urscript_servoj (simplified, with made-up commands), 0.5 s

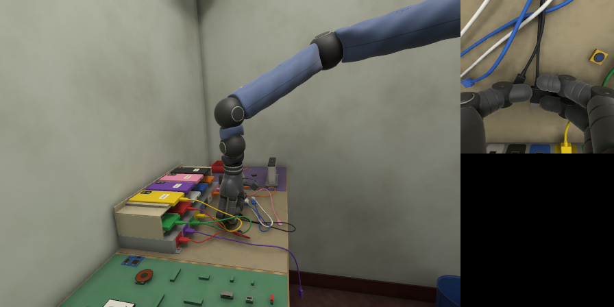R joints 87 20 -114 82 -68 -8 61, 847 -106 806, 10 -11 -99, -3 99 -11, 7, tips 0 -18 158, 15 8 160, -15 14 160. Torso joints 785. Base. Camera 495 499 1200, 49 -84 -23, -87 -49 -5
servoj([1.5204, 0.3492, -1.9954, 1.4372, -1.1807, -0.1356, 1.0656])
rq_move(243)
set_thumb([0.000, -0.018, 0.158])
set_index([0.015, 0.008, 0.160])
set_middle([-0.015, 0.014, 0.160])
set_torso([0.785])
set_base([0.000, 0.000, 0.0000])

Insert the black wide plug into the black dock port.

servoj([1.5198, 0.3506, -1.9946, 1.4366, -1.1800, -0.1347, 1.0648])
rq_move(255)
set_thumb([0.000, -0.009, 0.154])
set_index([0.015, 0.001, 0.157])
set_middle([-0.015, 0.006, 0.157])
set_base([0.000, 0.000, -0.0003])
